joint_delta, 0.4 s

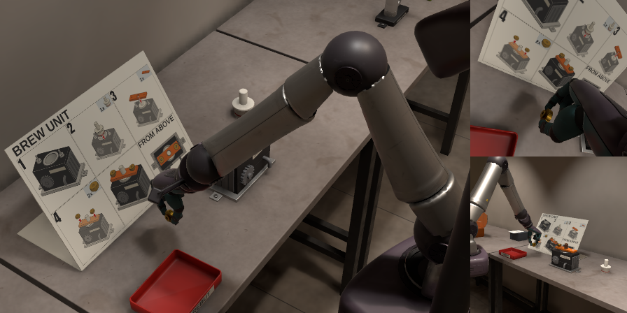R joints -29 34 6 103 -65 22 86, 533 270 90, -1 1 -100, 100 8 -1, 10, tips 15 30 124, 15 64 125, 7 45 63, -10 43 56, -22 41 51. Torso joints 699. Base. Camera -382 792 1167, 60 -45 -66, -61 -79 0

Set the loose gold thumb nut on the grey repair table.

R440599411461482579746490t502519494i503482494m500500500r500500500l501499500 B500500500
